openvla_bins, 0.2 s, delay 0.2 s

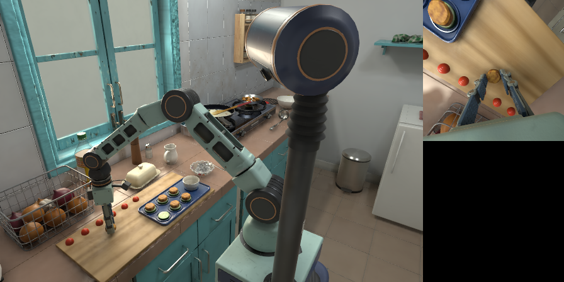R -375 307 1024, 0 91 42, 31 40 -86, 37. Base. Camera 750, 0 -91 -42

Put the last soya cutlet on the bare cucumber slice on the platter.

128 122 125 128 128 128 68 128 128 128
